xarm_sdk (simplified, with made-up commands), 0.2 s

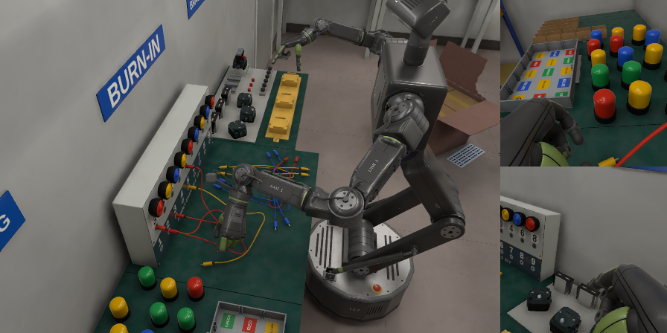R 446 -325 235, 13 55 -83, 92 25 31, 72, tips 15 -12 123, 16 105 124, 6 44 75, -10 40 66, -21 39 60. L 532 532 87, 44 16 -89, 33 -94 -1, 10, tips 18 -29 106, 18 -65 108, 7 -43 74, -10 -41 66, -21 -39 59. Base. Camera 300 1200 1030, 14 -73 -67, -98 -20 1
right.set_servo_cartesian([446.3, -325.0, 234.8, 159.7, -28.1, 115.0])
right.set_gripper_position(637)
right.move_thumb(15.1, -12.3, 123.0)
right.move_index(15.5, 105.5, 123.8)
right.move_middle(5.9, 43.9, 74.6)
right.move_ring(-9.9, 40.1, 66.4)
right.move_little(-21.1, 39.2, 60.1)
left.set_servo_cartesian([532.2, 531.6, 87.1, -179.6, -27.7, 19.0])
left.set_gripper_position(90)
left.move_thumb(17.7, -29.0, 106.0)
left.move_index(17.8, -65.0, 107.6)
left.move_middle(6.7, -43.1, 74.3)
left.move_ring(-9.9, -40.7, 66.3)
left.move_little(-20.9, -39.4, 59.3)
base.move(0.0, 0.0, 0.0)

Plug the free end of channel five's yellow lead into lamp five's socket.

right.set_servo_cartesian([446.3, -325.1, 234.8, 159.7, -28.1, 115.0])
right.move_thumb(14.9, -12.0, 123.1)
right.move_index(15.7, 105.6, 124.2)
right.move_middle(5.9, 43.9, 74.5)
right.move_ring(-10.0, 40.4, 66.4)
right.move_little(-21.4, 39.3, 60.3)
left.set_servo_cartesian([532.5, 542.2, 60.3, -179.7, -26.1, 20.7])
left.set_gripper_position(89)
left.move_thumb(18.0, -28.4, 106.7)
left.move_index(17.8, -64.9, 107.3)
left.move_middle(6.7, -43.3, 73.7)
left.move_ring(-10.0, -41.0, 66.8)
left.move_little(-21.0, -39.5, 59.3)
base.move(0.1, 0.0, 0.0)
